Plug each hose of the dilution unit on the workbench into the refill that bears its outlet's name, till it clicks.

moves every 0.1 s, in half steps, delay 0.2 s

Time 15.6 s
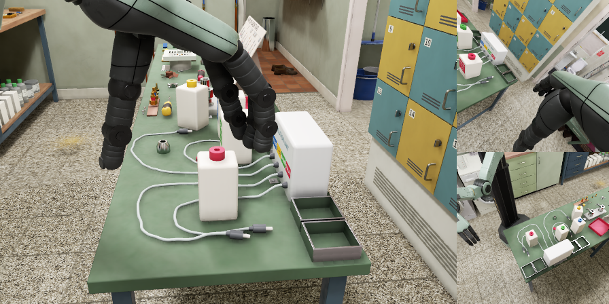C527 R490543337500600500590500544115t519487648i527625649m505626650r484626645e411525374

hold
Rm500498500
Ri497500500m500477498r500488501
Ri495500500m501448482r500451492
Ri494500499m502437455r502431465
Ri495500499m502456451r503443438
Rm502483467r504475447
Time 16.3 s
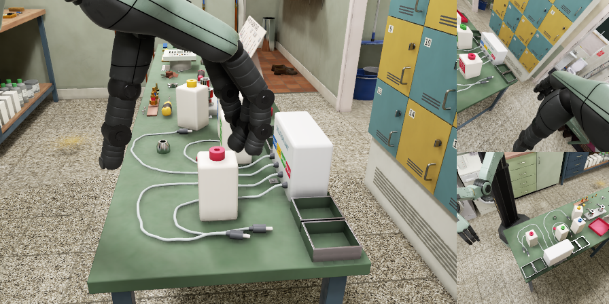C527 R490543337500600500590500544097t519487648i523624649m506582638r483588642e411525374

Rm501496487
Rm500499493r500500492
Rm500500494
R500504500m500500496
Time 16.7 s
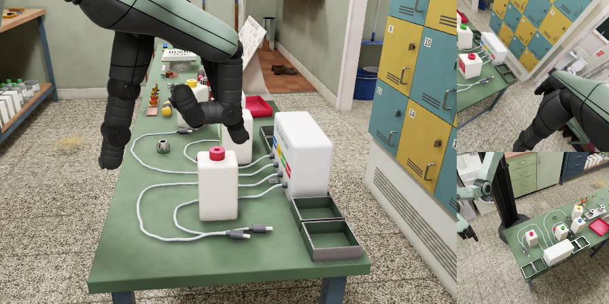C527 R490543337500600500590500544080t520487647i520620650m508553595r487548581e411525374

R500516500e500516500
R500530500e500532500
R500542500e500542500
R500550500e499546501
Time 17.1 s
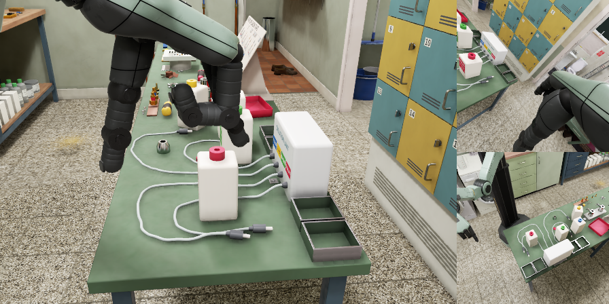C527 R490546337500600500590500544080t520487647i520620650m508553590r487548580e411529374

R499550501e499546501
R500544500e499542501
R500538500e500538500
R500534500e500538500
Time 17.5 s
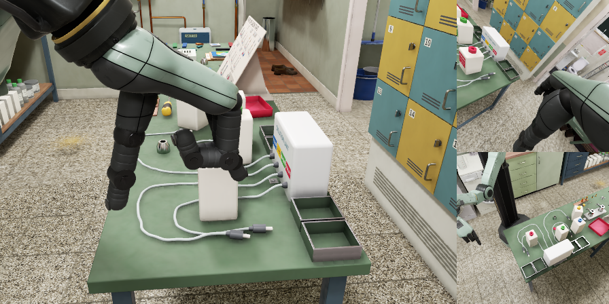C527 R490556337500600500590500544080t520487647i520620650m508553590r487548580e411539374

R500536500e500540500
R500540500e500542500
R499540501e500542500
R499528501e503536497
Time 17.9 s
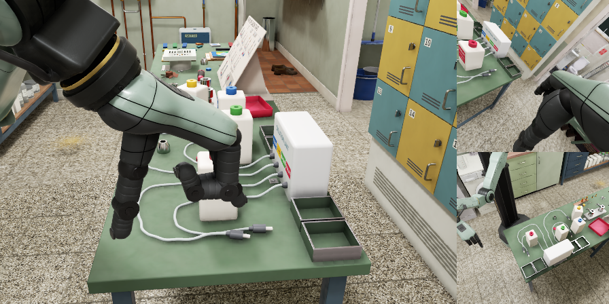C527 R490565337500600500590500544080t520487647i520620650m508553590r487548580e411548374

R500512500e503520497
hold
hold
hold
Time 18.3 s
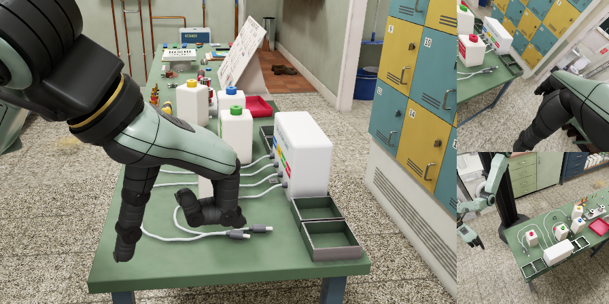C527 R490570337500600500590500544080t520487647i520620650m508553590r487548580e411553373

hold
R505504514501506501500t500501500i500501500
R510504529504514502500t500504501i500498500
R516506545504522502500t500507501i500494500
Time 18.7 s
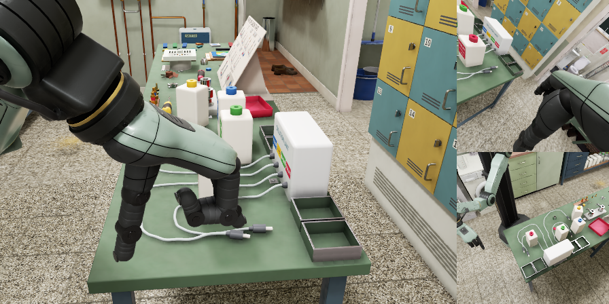C527 R490570338500600501591500542080t520487648i520620650m508553590r487548580e411554374

R518506556507528502500t500509501i500491500
R519508563508530503500t500510500i500491499
R520508565508532503500t500510500i500491500
R522508564508534503500t500510500i500490497
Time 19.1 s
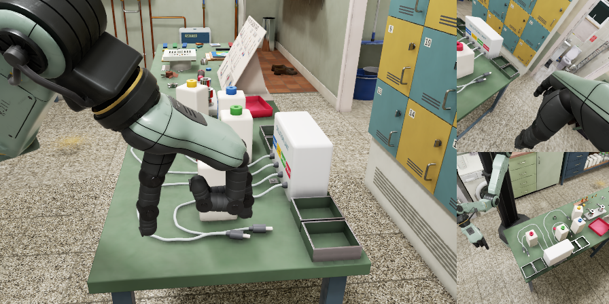C527 R494572350498600506597500523064t520498649i520610650m508553590r487548580e411561382

R522508564508532503500t500510499i500490491
R520508565508532503500t500510495i500495494
R520510565508532503500t500510488i500496492
R519508563507532502500t501508499i501493498m500500499r500500499
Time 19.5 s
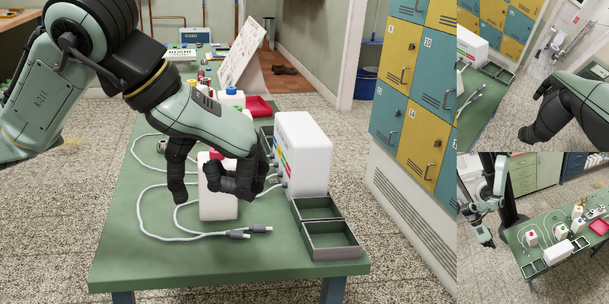C527 R499574365498599513600502497044t520512647i520597643m508553590r487548580e412567393

R519508563507532502500t500495505i500499498m500499500r500501500
R520508565508532503500t499497502i500501499m500500501
R520508565507532505500t500502492i500502500m500500501
R520508565507532505500t500512494i501492500m500500498r500500498
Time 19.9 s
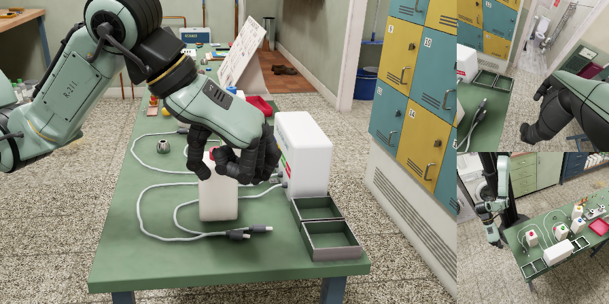C527 R503575379500598519596505472040t520514646i520594639m508552590r487549580e413572403

R519508563508532503500t499500497i500500499m500500499r500499500
R518506559508530503500t500499500i500500499
R517504555507528502500t500505499i500496499m500500498r500500498
R514504543504522502500t500500499i500501500m500500501r500501500
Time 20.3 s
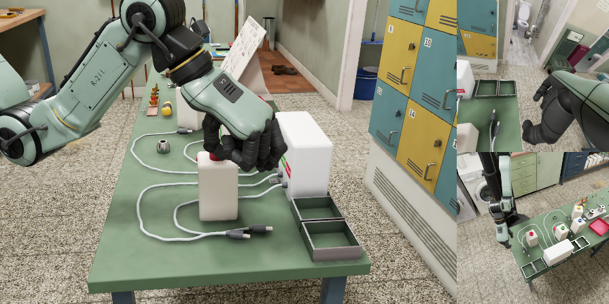C527 R508577394502597525586510450035t520518640i520592639m508552589r487548579e414573412

R510504529504514502500t500497497i499504500r500500501
R503502513i499505500
R500500503
hold
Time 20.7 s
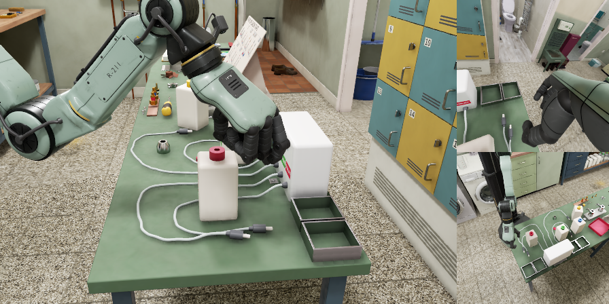C527 R510578401505596527579513440036t520518637i520594639m508552590r487548580e416573417

hold
R503508500501508501500t501504494i501497495
R504518502501516501500t502507492i502494492
R504528502503524503500i502492493
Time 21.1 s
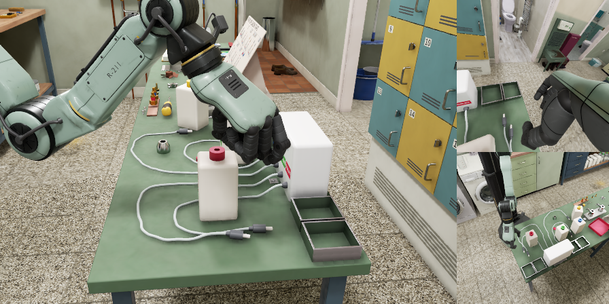C527 R510578401505596527578514439035t520519635i520593637m508552590r487548580e416573417

R505536503505530506500t501503497i501497497
R507540505507534505500t500502499i500497499
R507542505507534505500i500498500
R505550509507534505500t500502500
